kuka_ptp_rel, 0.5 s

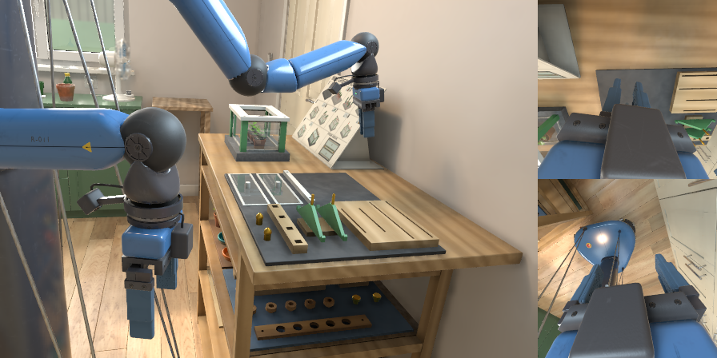R joints 7 -34 131 0 -96 -7, 225 -235 45, 0 0 -100, 0 -100 0, 94. L joints 24 31 80 3 -101 -17, 606 439 163, 19 3 -98, 10 -99 -1, 24. Torso joints 831. Base. Camera 374 -694 393, -2 94 -33, 100 5 8

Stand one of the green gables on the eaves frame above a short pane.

L: PTP_REL {A1 -5.26, A2 -6.73, A3 8.81, A4 4.16, A5 -1.34, A6 -13.38}
